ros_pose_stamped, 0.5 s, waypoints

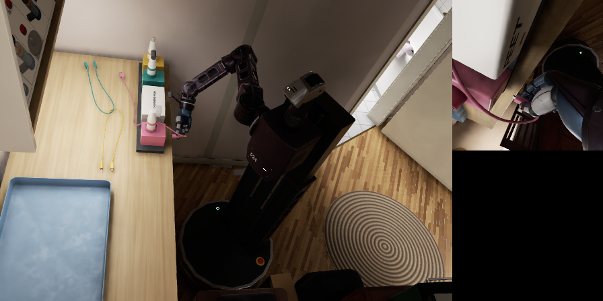R 203 -355 48, 73 68 -2, -5 3 -100, 6, tips 12 31 104, 20 49 105, 6 49 105, -9 36 47, -18 35 43. Base. Camera 933 377 1290, -54 -35 -77, -75 62 24
pose: {position: {x: 0.2032, y: -0.3550, z: 0.0480}, orientation: {x: -0.645, y: 0.302, z: -0.260, w: 0.652}}
gripper: {position: 0.0057}
thumb: {thumb_x: 0.0119, thumb_y: 0.0306, thumb_z: 0.1039}
index: {index_x: 0.0199, index_y: 0.0485, index_z: 0.1054}
middle: {middle_x: 0.0055, middle_y: 0.0495, middle_z: 0.1051}
ring: {ring_x: -0.0088, ring_y: 0.0360, ring_z: 0.0472}
little: {little_x: -0.0185, little_y: 0.0354, little_z: 0.0429}
base: {forward: 0.0000, left: 0.0000, turn_left: 0.000}

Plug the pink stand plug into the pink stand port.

pose: {position: {x: 0.2097, y: -0.3580, z: 0.0478}, orientation: {x: -0.644, y: 0.305, z: -0.263, w: 0.651}}
gripper: {position: 0.0000}
thumb: {thumb_x: 0.0144, thumb_y: 0.0491, thumb_z: 0.0968}
index: {index_x: 0.0176, index_y: 0.0369, index_z: 0.1004}
middle: {middle_x: 0.0048, middle_y: 0.0399, middle_z: 0.1001}
ring: {ring_x: -0.0090, ring_y: 0.0362, ring_z: 0.0471}
little: {little_x: -0.0182, little_y: 0.0354, little_z: 0.0430}
base: {forward: 0.0000, left: -0.0001, turn_left: 0.000}
